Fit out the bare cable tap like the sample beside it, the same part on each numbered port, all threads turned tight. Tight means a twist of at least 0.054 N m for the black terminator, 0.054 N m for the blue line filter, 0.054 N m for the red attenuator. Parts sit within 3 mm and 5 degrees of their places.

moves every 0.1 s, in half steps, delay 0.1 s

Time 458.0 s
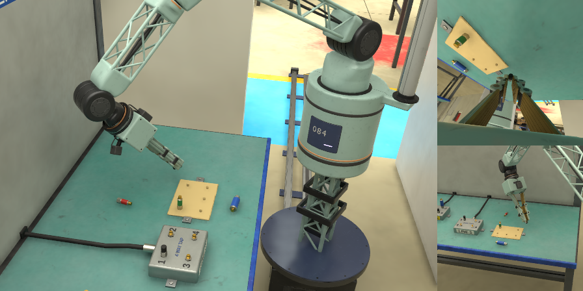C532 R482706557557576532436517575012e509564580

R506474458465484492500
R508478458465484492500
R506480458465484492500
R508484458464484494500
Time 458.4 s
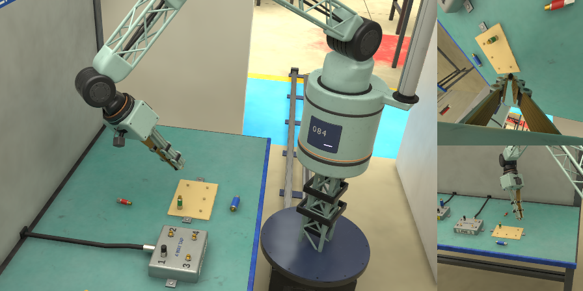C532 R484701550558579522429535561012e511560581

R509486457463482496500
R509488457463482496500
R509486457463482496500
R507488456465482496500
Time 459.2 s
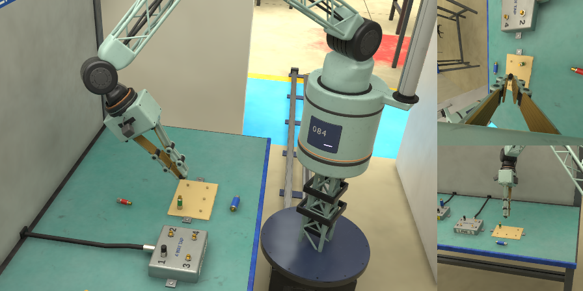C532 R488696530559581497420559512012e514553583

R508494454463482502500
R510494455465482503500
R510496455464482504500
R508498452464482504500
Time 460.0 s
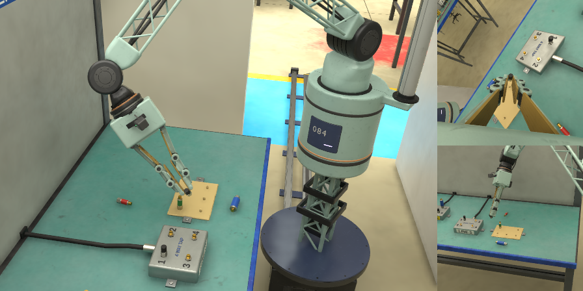C532 R492695511558578475420547462012e516551582

R509504450464482511500
R511504451466482511500
R512506449466482511500
R512508447468482512500
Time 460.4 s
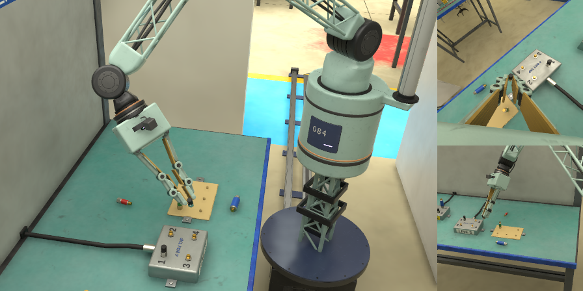C532 R494696501556575465425529441012e517552580

R510514446467482514500
R510516448467482514500
R510522455472484513500
R509526463477488511500
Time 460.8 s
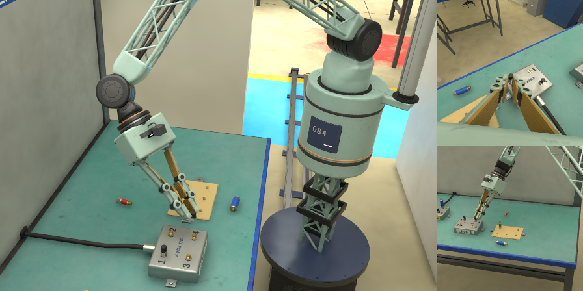C532 R496699490555572457432508427012e517555576

R506526477485494507500
R502522488492498504500
hold
hold
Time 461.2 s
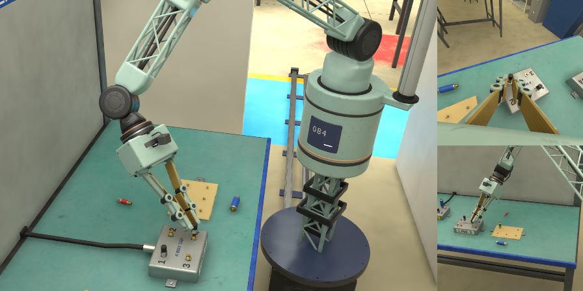C532 R496703486554571454434501425012e516558574

hold
hold
R500502500
hold
R498502499
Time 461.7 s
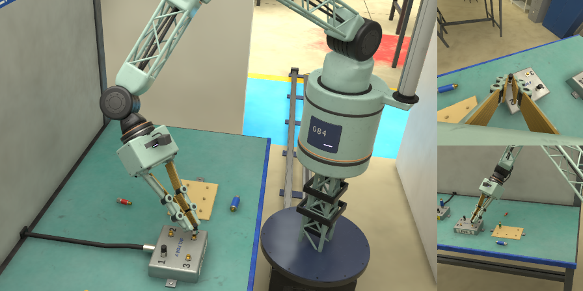C532 R496703487554571454434501425012e516558574

hold
hold
hold
R500504500
R500508500
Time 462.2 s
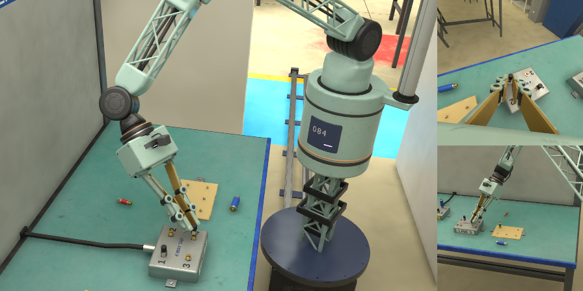C532 R496704486554571454434501425012e516558574

R500510500499500497500
R500508500
R500508500
R502508501
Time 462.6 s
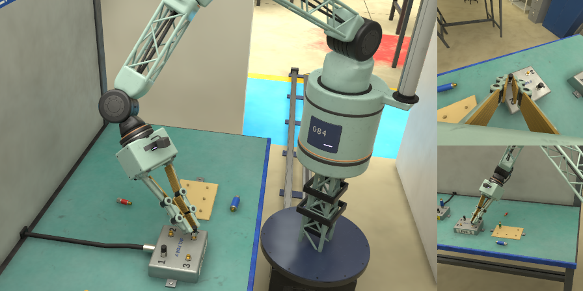C532 R496706486555570454434502425012e515560574

R500508500
R500508500
hold
hold
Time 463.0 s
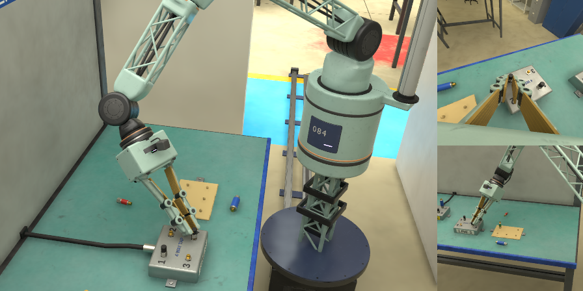C532 R496707487555570454434501425012e514561574

R500504500501500503510
R500504500502500501509
hold
hold
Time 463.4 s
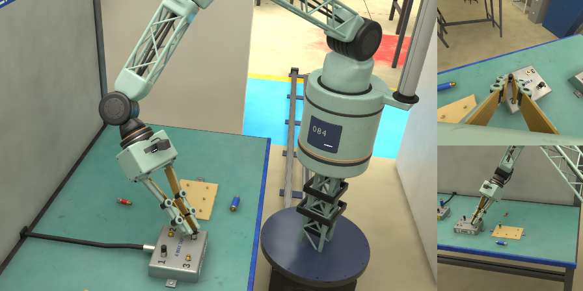C532 R496707487554570454434502425018e515561574

hold
hold
R501500498503500503500
R503498499507500509500
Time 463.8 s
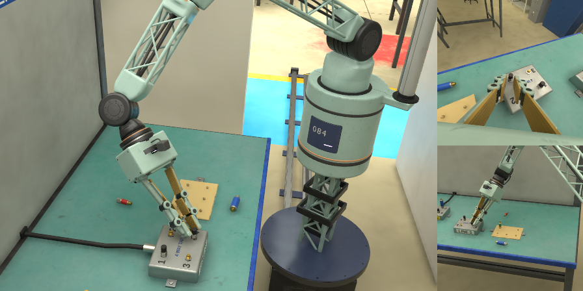C532 R496707487554570454434502425022e515561573

R505494498513500517500
R506492496519500524500
R506494494522500527500
R506494494524500528500
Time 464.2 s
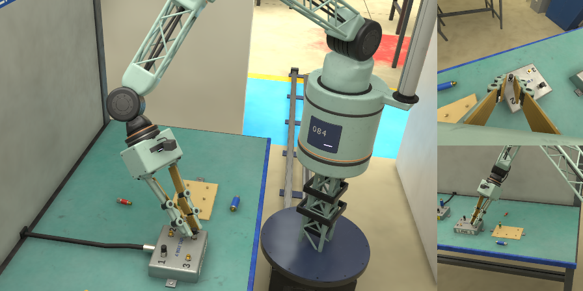C532 R497706486545580461434501425022e524552571

R506494496526500528500
R505492493525498530500
R507494492525498530500
R507494492524500528500
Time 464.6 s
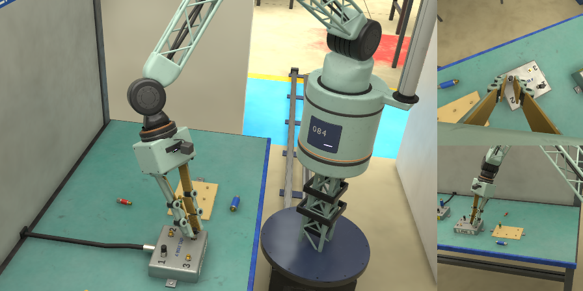C532 R498705485529592475434501425022e536545565

R506496494524500528500
R506496494525500530500
R509496493524500528500
R507498492519500524500
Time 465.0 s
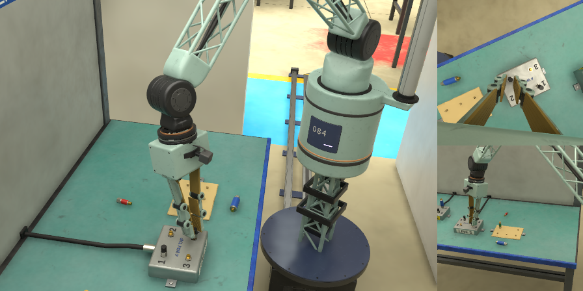C532 R500704484511599490434500425022e547541558

R503500497515498518500
R503500499511498512500
R501498498506500506500
hold
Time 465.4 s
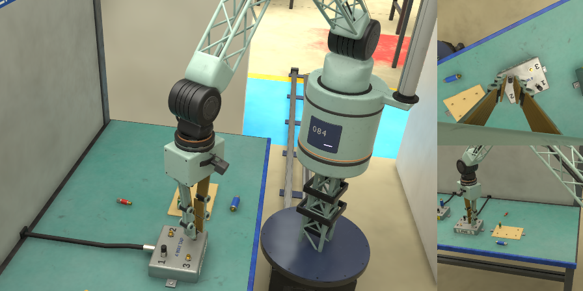C532 R501704483501600499434500424022e552541554

R500500500
hold
hold
R500500500500516500478
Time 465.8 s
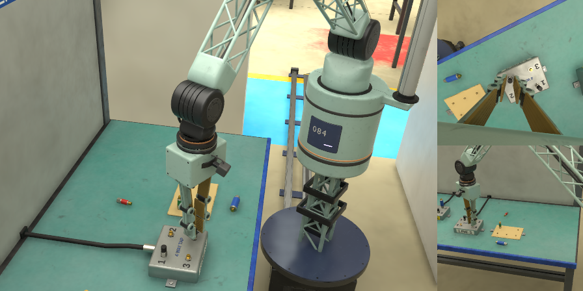C532 R500704483500600500434500425022e552541554

R500500500500534500500
R500500500500556500500
R500500500500574500500
R500500500500584500500
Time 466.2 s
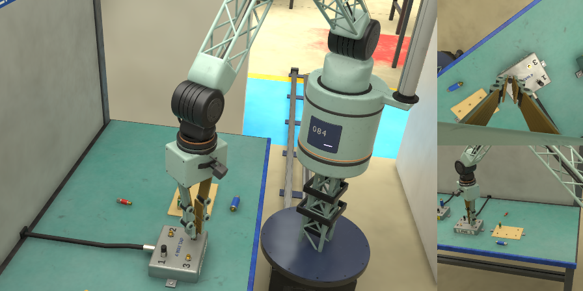C532 R500704483500600500415500447012e552541554

R500500500500586500500
R500500500500584500500
R500500500500584500500
R500500500500584500500
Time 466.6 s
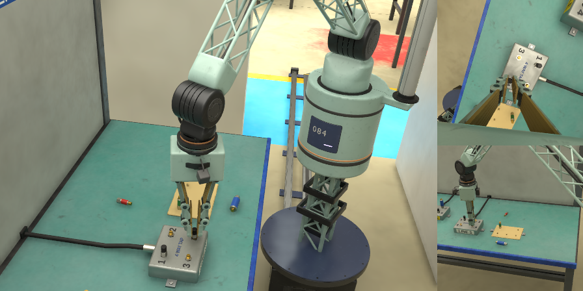C532 R500704483500600500400500498012e553541554

R500500500500586500500
R500500500500586500500
R500500500500584500500
R500500500500584500500
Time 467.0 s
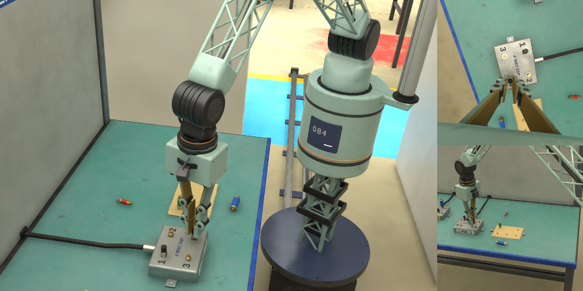C532 R500704483500600500417500556012e553541554

R500500500500584500500
R500500500500586500500
R502500501500584500500
R502500501500584500500
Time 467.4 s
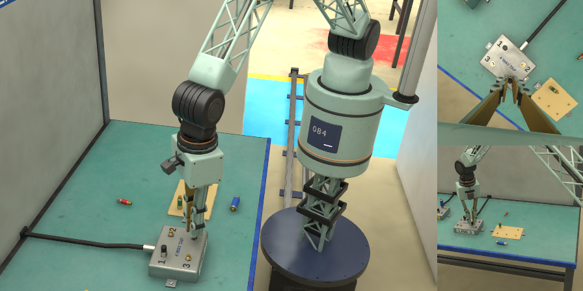C532 R500704483500600500465500594012e553541554

R500500500500584500500
R500500500501586498500
R500500500500586500500
R500500500500584500500
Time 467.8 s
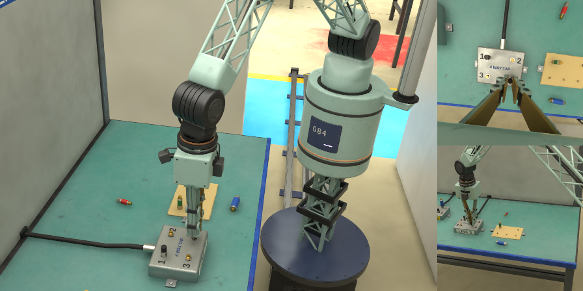C532 R500704483500600501525500597012e553541554

R502500501500584500500
R500500500498584499500
R500500500498584499500
R500500500500586500500
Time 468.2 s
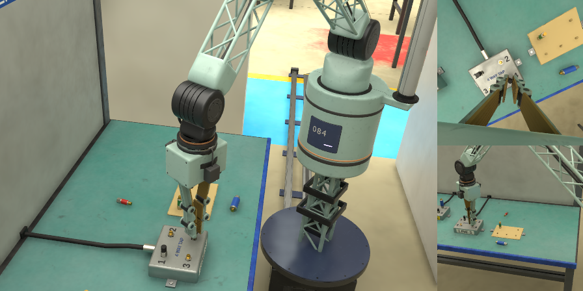C532 R500704483500600500581500559012e553541554

R500500500500586500500
R501500498500584500500
R500500500500584500500
R500500500500584500500
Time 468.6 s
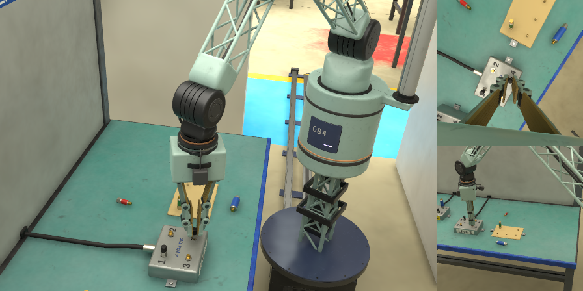C532 R500704483500600501600500502012e553541554

R500500500500580500500
R500500500498552499500
hold
hold
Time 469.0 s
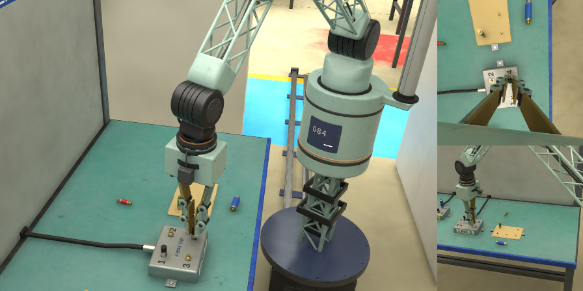C532 R500704483500600500590500457012e553541554

hold
hold
hold
R500498500
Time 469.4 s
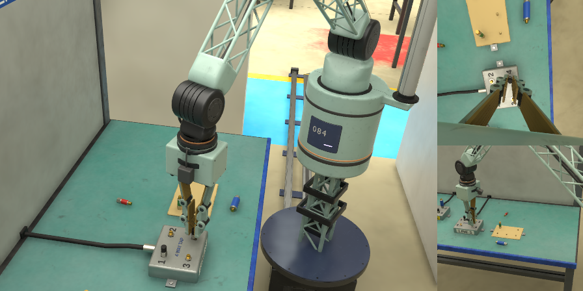C532 R500704483500600500591500458012e553541554

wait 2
R500498500500484500510
R500498500500466500508
R500498500500444500500
R500500500500426500500
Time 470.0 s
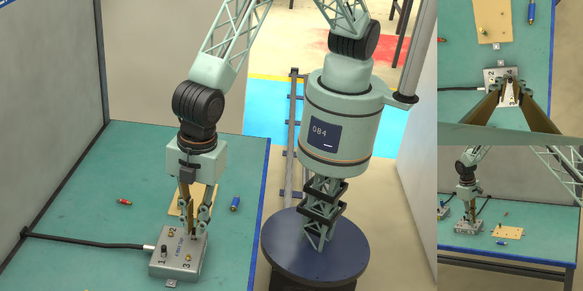C532 R500704483500600500596500473022e553541554

R500500500500418500500
R500500500500416500500
R500500500500416500500
R500500500500416500500
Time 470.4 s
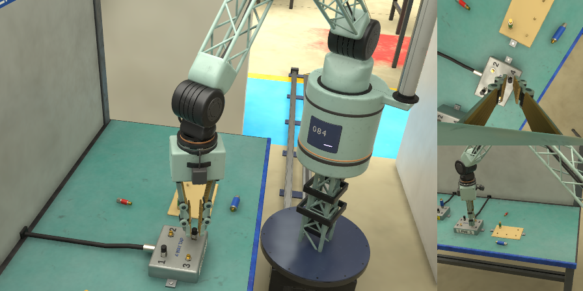C532 R500704483500600500595500531020e553541554

R500500500500416500500
R500500500500416500500
R500500500500416500500
R500500500500416500500
